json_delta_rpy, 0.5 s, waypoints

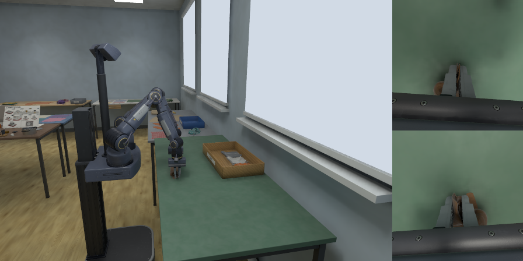R 412 -165 16, 0 0 -100, -100 7 0, 13. L 430 70 15, 0 -1 -100, 100 -7 0, 4. Base. Camera 260 -1587 688, 19 95 -25, 98 -19 0

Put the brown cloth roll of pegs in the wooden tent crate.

{"right": {"position": {"x": -0.1, "y": 0.1, "z": 0.0}, "rotation": {"roll": 0.0, "pitch": -0.2, "yaw": 0.0}, "grip": 0.06}, "left": {"position": {"x": -0.1, "y": -0.1, "z": -0.4}, "grip": 0.00}}
